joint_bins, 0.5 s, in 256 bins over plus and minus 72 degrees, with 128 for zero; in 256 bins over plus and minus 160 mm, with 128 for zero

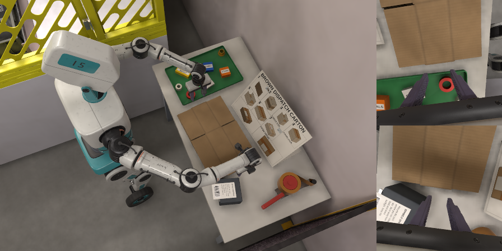R joints 77 56 -88 54 -91 79 -89, 527 -522 71, 0 0 -100, 100 -6 0, 42. L joints 85 -7 -103 45 95 -77 -41, 550 -35 71, 0 0 -100, -100 6 0, 60. Torso joints 382. Base. Camera 96 -744 1664, 18 34 -92, 86 -50 -1

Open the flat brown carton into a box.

118 123 128 120 129 117 125 83 117 120 124 110 127 135 119 120 131 128 128 128
